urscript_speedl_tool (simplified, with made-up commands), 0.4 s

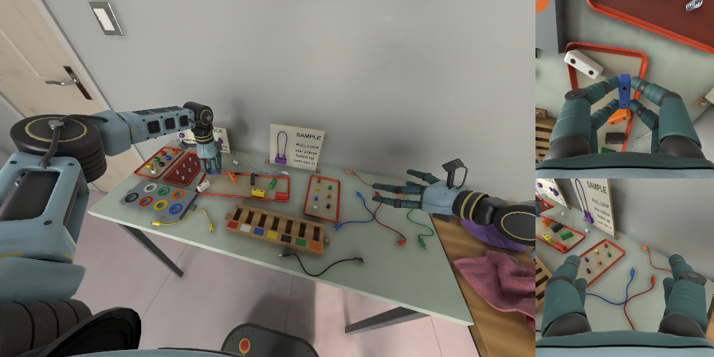R 351 362 332, -37 47 80, 91 0 41, 112, tips 19 -66 131, 19 66 131, -19 66 131, -19 -66 131. L -209 466 512, 0 100 0, -1 0 100, 11, tips 19 13 131, 19 -14 131, -19 -13 131, -19 13 131. Base. Camera 515, 0 71 70, 100 0 0

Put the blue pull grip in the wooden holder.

right: speedl(in_tool([0.000, 0.000, 0.000, 0.00, 0.00, 0.00]), a=5)
right: rq_move(0)
right: set_thumb([0.000, 0.000, 0.000])
right: set_index([0.000, 0.000, 0.000])
right: set_middle([0.000, 0.000, 0.000])
right: set_ring([0.000, 0.000, 0.000])
left: speedl(in_tool([-0.047, -0.043, -0.061, -0.01, 0.00, 0.66]), a=5)
left: rq_move(255)
left: set_thumb([0.000, 0.000, 0.000])
left: set_index([0.000, 0.000, 0.000])
left: set_middle([0.000, 0.000, 0.000])
left: set_ring([0.000, 0.000, 0.000])
set_base([0.000, 0.000, 0.000])
